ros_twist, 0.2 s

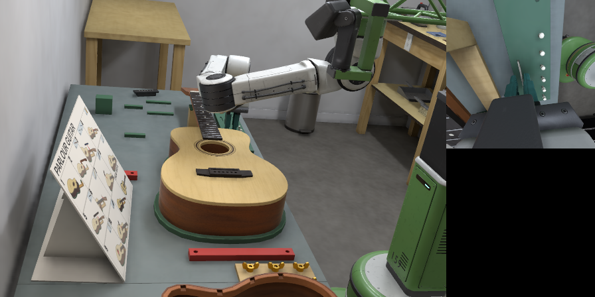R 570 -312 908, 0 0 -100, -100 1 0, 15. Base. Camera 969 1391 1624, -20 -89 -41, -98 16 12

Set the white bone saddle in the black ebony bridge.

twist: {linear: {x: 0.000, y: -0.001, z: -0.055}, angular: {x: 0.00, y: 0.00, z: 0.00}}
gripper: {position: 0.015}
cmd_vel: {linear: {x: 0.000, y: 0.000}, angular: {z: 0.00}}
